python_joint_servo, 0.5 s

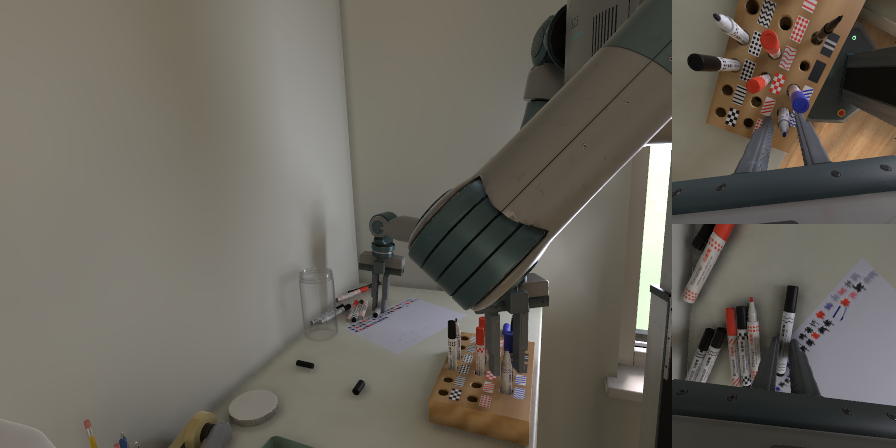R joints 11 0 30 87 -4 -89 74, 508 -428 17, 12 -3 -99, -96 24 -12, 15. L joints 52 19 -114 123 40 -83 35, 270 39 99, -1 0 -100, -98 -18 1, 34. Torso joints 921. Base. Camera 476 742 530, 12 -97 -21, -99 -11 -8
right.servo_j([0.197, -0.008, 0.530, 1.512, -0.070, -1.561, 1.286])
right.gripper.move(0.015)
left.servo_j([0.909, 0.331, -1.992, 2.143, 0.697, -1.457, 0.617])
left.gripper.move(0.034)
torso.move(0.921)
base.move(0.000, 0.000, 0.000)

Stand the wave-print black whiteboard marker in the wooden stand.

right.servo_j([0.018, -0.058, 0.492, 1.882, 0.198, -1.537, 1.011])
right.gripper.move(0.009)
left.servo_j([0.915, 0.331, -1.987, 2.163, 0.705, -1.473, 0.627])
